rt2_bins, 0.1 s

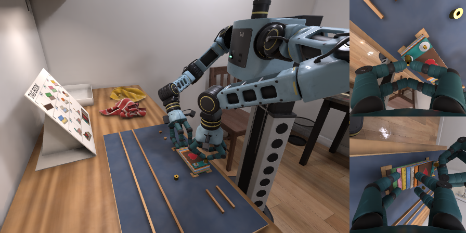R 364 217 44, -24 66 -71, -25 67 70, 28, tips 19 -23 131, 19 22 131, -19 22 131, -19 -22 131. L 294 308 49, -5 -11 -99, 92 -38 0, 4, tips 19 10 109, 19 -9 109, -19 -5 107, -19 5 107. Base. Camera 454 801 440, -8 -90 -43, -100 8 2

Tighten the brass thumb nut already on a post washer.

0 128 128 128 128 128 128 188 128 128 128 128 128 128 128 128 128 128 128 128 126 131 128 128 128 84 255 128 128 128 128 128 128 128 128 128 128 128 128 128 128 128
